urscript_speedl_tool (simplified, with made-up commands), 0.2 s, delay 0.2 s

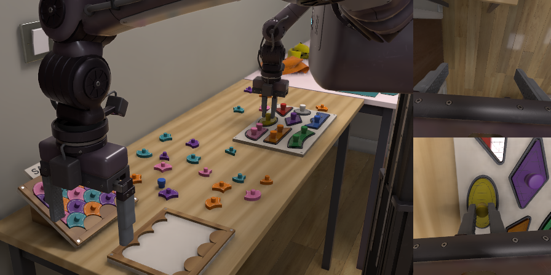R 215 570 1500, 0 100 1, 92 0 -38, 19. L -156 376 557, 0 100 1, 89 0 -45, 110. Base. Camera 609, 1 40 92, 100 -1 0

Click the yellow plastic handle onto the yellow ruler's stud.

right: speedl(in_tool([0.003, 0.000, -0.014, -0.01, 0.00, 0.00]), a=5)
right: rq_move(255)
left: speedl(in_tool([0.005, 0.001, -0.003, 0.00, 0.00, 0.00]), a=5)
left: rq_move(0)
set_base([0.000, 0.000, 0.00])
